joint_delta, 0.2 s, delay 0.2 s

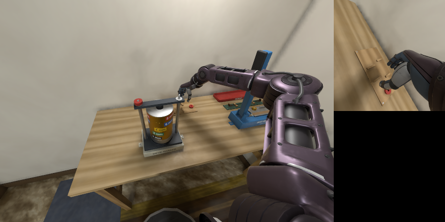R joints 112 57 -121 81 105 -44 -1, 590 -305 127, -1 1 -100, 94 34 0, 47, tips 12 10 104, 18 69 105, 4 69 106, -10 69 102, -24 71 92. Torso joints 573. Base. Head -20 42. Camera 129 -31 501, 70 -25 -67, -34 -94 0

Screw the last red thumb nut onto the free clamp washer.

R324472602268645501209501t500500500i500500500m500501500r500500500l500500500 B500500500
